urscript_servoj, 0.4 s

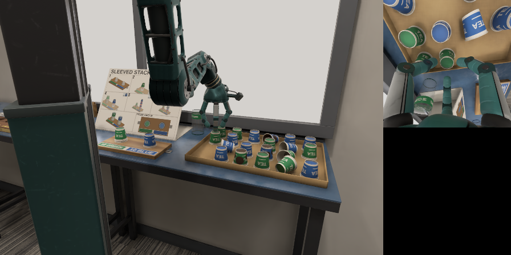R joints -54 6 101 -28 -79 -135, 346 274 76, 0 0 -100, -99 -12 0, 46, tips 0 -31 153, 27 16 153, -27 16 153. Torso joints 745. Base. Camera -27 -532 356, 31 90 -31, 94 -33 -1
servoj([-0.9339, 0.1007, 1.7701, -0.4957, -1.3746, -2.3528])
rq_move(175)
set_thumb([0.000, -0.031, 0.153])
set_index([0.027, 0.016, 0.153])
set_middle([-0.027, 0.016, 0.153])
set_torso([0.745])
set_base([0.000, 0.000, 0.0000])

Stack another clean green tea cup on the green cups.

servoj([-0.9362, 0.0914, 1.7361, -0.5033, -1.3355, -2.3299])
rq_move(176)
set_thumb([0.000, -0.030, 0.153])
set_index([0.026, 0.015, 0.153])
set_middle([-0.026, 0.015, 0.153])
set_base([0.000, 0.000, 0.0001])
